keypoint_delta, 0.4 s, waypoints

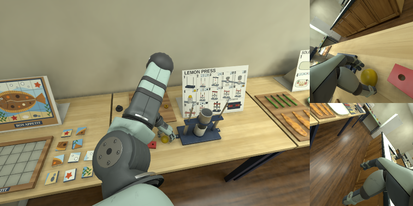R 448 370 -118, 0 100 0, 100 0 0, 81, tips 13 -8 103, 20 86 105, 5 88 106, -9 34 55. L 57 680 376, 0 100 0, -94 0 34, 55, tips 13 -4 105, 20 -72 106, 5 -72 105, -8 -34 55. Base. Head 65 46. Camera 1553, 0 72 69, 100 0 0

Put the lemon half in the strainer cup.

R500500500t500500500i500502500m500500500r500500500 L500509500506500497493500502t500498500i500503500m500503500r500500500 B500500500
